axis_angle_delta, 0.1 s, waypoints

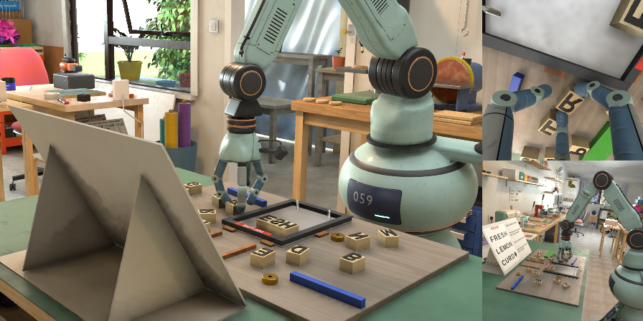R 401 -114 38, 0 0 -100, 98 -21 0, 38, tips 0 -26 145, 24 13 146, -25 14 146. Base. Camera 1264 735 412, -69 -68 -23, -70 71 2

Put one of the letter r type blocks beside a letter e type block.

position: 0.0 0.0 0.5; gripper: 2.4; thumb: 0.0 0.0 0.0; index: -0.4 0.0 -0.1; middle: 0.3 -0.1 0.0
base: 0.0 0.0 0.0
